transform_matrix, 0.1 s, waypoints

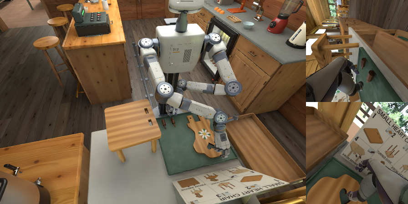R 649 127 83, 0 0 -100, 100 7 0, 70, tips 15 5 124, 23 89 125, 6 90 125, -10 40 66, -21 39 60. L 354 -83 71, 77 5 -64, -7 100 0, 13, tips 16 -26 123, 16 -65 124, 6 -43 73, -10 -40 65, -21 -39 59. Base. Camera 937 -315 916, -65 10 -76, 16 99 -1
right matrix: -0.073 0.997 -0.004 0.649 0.997 0.073 0.003 0.127 0.004 -0.004 -1.000 0.083; gripper: 0.070; thumb: 0.015 0.005 0.124; index: 0.023 0.089 0.125; middle: 0.006 0.090 0.125; ring: -0.010 0.040 0.066; little: -0.021 0.039 0.060
left matrix: -0.639 -0.067 0.766 0.354 -0.041 0.998 0.053 -0.083 -0.768 0.003 -0.640 0.071; gripper: 0.013; thumb: 0.016 -0.026 0.123; index: 0.016 -0.065 0.124; middle: 0.006 -0.043 0.073; ring: -0.010 -0.040 0.065; little: -0.021 -0.039 0.059
base: 0.000 0.000 0.000

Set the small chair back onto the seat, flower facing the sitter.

right matrix: -0.072 0.997 -0.001 0.649 0.997 0.072 0.004 0.126 0.004 0.000 -1.000 0.063; thumb: 0.015 0.004 0.124
left matrix: -0.644 -0.074 0.762 0.354 -0.047 0.997 0.057 -0.083 -0.764 0.000 -0.645 0.063; gripper: 0.022; thumb: 0.015 -0.021 0.124; index: 0.015 -0.073 0.125; middle: 0.006 -0.043 0.074; ring: -0.010 -0.041 0.066; little: -0.021 -0.039 0.060
